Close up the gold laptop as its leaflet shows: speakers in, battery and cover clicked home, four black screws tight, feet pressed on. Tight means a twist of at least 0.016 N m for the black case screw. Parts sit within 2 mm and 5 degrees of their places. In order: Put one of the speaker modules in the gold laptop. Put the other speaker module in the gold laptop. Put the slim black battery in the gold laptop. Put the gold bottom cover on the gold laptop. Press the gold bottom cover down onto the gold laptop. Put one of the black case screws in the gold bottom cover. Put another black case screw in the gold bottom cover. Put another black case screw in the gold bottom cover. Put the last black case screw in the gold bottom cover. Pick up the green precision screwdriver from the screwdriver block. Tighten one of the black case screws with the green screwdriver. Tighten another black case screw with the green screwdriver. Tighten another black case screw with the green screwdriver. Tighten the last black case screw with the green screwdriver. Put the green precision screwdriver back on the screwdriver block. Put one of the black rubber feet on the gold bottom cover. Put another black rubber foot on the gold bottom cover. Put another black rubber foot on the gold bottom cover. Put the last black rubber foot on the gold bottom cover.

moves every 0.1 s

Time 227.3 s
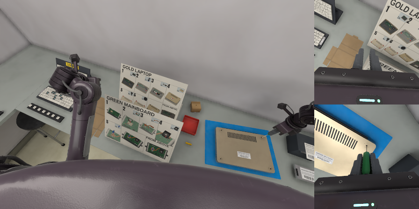C558 R656676313500600500592500540018e621574256 L426623354500583556600500500014e431622255

hold
hold
R499501498500517500500
R499501498500535500500
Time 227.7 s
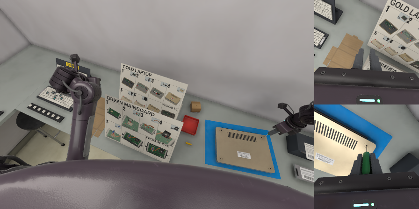C558 R656676313500600500595500531018e621574257 L426623354500583556600500500014e431622255

R499501498500547500500
R498501498500555500500
R498501498500559500500
R498501499500560500500
